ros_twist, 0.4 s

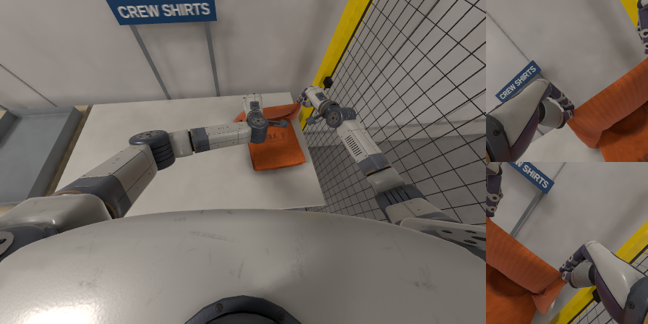R 698 -261 1092, 57 21 -80, 74 28 60, 0, tips 13 40 124, 22 49 125, 5 51 126, -13 47 122, -28 49 109. L 659 -51 1092, 60 3 -80, -80 -4 -60, 0, tips 15 -39 124, 22 -51 126, 8 -51 126, -13 -47 121, -28 -49 110. Base. Head 0 63. Camera 113 0 1625, 45 0 -89, 0 -100 0

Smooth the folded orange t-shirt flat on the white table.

right_twist: {linear: {x: -0.069, y: -0.011, z: -0.050}, angular: {x: 0.00, y: 0.02, z: 0.00}}
right_gripper: {position: 0.000}
right_thumb: {thumb_x: 0.000, thumb_y: 0.000, thumb_z: 0.000}
right_index: {index_x: 0.000, index_y: 0.000, index_z: 0.000}
right_middle: {middle_x: 0.000, middle_y: 0.000, middle_z: 0.000}
right_ring: {ring_x: 0.000, ring_y: 0.000, ring_z: 0.000}
right_little: {little_x: 0.000, little_y: 0.000, little_z: 0.000}
left_twist: {linear: {x: -0.069, y: -0.013, z: -0.051}, angular: {x: 0.00, y: 0.02, z: 0.00}}
left_gripper: {position: 0.000}
left_thumb: {thumb_x: 0.000, thumb_y: 0.000, thumb_z: 0.000}
left_index: {index_x: 0.000, index_y: 0.000, index_z: 0.000}
left_middle: {middle_x: 0.000, middle_y: 0.000, middle_z: 0.000}
left_ring: {ring_x: 0.000, ring_y: 0.000, ring_z: 0.000}
left_little: {little_x: 0.000, little_y: 0.000, little_z: 0.000}
cmd_vel: {linear: {x: 0.000, y: 0.000}, angular: {z: 0.000}}
head: {pan: 0.00, tilt: 0.00}
